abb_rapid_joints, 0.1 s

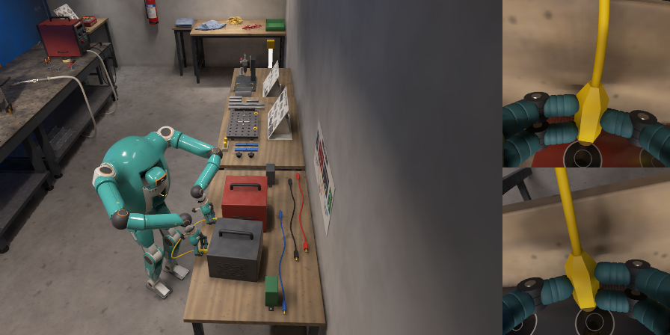R joints 84 49 -85 86 75 -57 -51, 573 -140 49, 30 12 -94, -38 93 -1, 15, tips 0 -19 131, 12 14 131, -12 14 130. L joints 80 34 -78 97 60 -89 23, 481 73 47, 27 18 -95, -54 84 0, 15, tips 0 19 130, 12 -13 131, -12 -13 130. Torso joints 482. Base. Camera 1479 -1060 1565, -43 67 -60, 85 53 -1
T_ROB_R: MoveAbsJ [83.6,48.8,-85.2,86.5,74.8,-56.9,-51.3], vmax, fine, tool0;
T_ROB_R: g_MoveTo 15.4;
T_ROB_R: Set_thumb [0.0,-18.5,131.1];
T_ROB_R: Set_index [11.5,14.0,130.7];
T_ROB_R: Set_middle [-11.5,14.0,130.3];
T_ROB_L: MoveAbsJ [80.1,34.1,-77.7,96.8,59.6,-89.3,23.5], vmax, fine, tool0;
T_ROB_L: g_MoveTo 15.0;
T_ROB_L: Set_thumb [0.0,19.0,130.4];
T_ROB_L: Set_index [11.5,-13.0,130.9];
T_ROB_L: Set_middle [-11.5,-13.3,130.0];
Set_torso [481.5];
Set_base [0.0,0.0,0.0];

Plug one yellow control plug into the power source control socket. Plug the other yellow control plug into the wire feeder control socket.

T_ROB_R: MoveAbsJ [83.6,48.7,-85.2,86.4,74.7,-56.9,-51.1], vmax, fine, tool0;
T_ROB_R: g_MoveTo 0.7;
T_ROB_R: Set_thumb [0.0,4.4,112.9];
T_ROB_R: Set_index [11.5,-3.0,120.6];
T_ROB_R: Set_middle [-11.5,-2.9,121.3];
T_ROB_L: MoveAbsJ [80.1,34.2,-77.7,96.9,59.6,-89.3,23.5], vmax, fine, tool0;
T_ROB_L: g_MoveTo 0.2;
T_ROB_L: Set_thumb [0.0,-2.9,113.5];
T_ROB_L: Set_index [11.5,3.2,120.8];
T_ROB_L: Set_middle [-11.5,3.7,120.2];
Set_base [0.0,0.3,0.0];
